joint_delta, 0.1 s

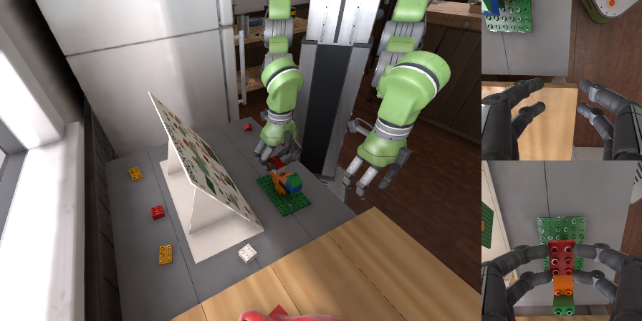R joints -17 4 49 61 122 146 0, 527 -59 86, 2 1 -100, -75 66 -1, 26, tips 18 -21 130, 18 21 129, -18 21 129, -18 -20 129. L joints -3 9 57 48 118 150 82, 571 173 130, 0 0 -100, -77 64 0, 46, tips 18 31 147, 18 -31 146, -18 -31 146, -18 30 146. Torso joints 649. Base. Camera 1031 69 559, -67 -33 -66, -39 92 -5

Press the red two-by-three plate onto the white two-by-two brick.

R497504486500505488510486t500514492i500479488m500478487r500522487 L500503498499501499501499t500500500i500500500m500500500r500500500 B500500500
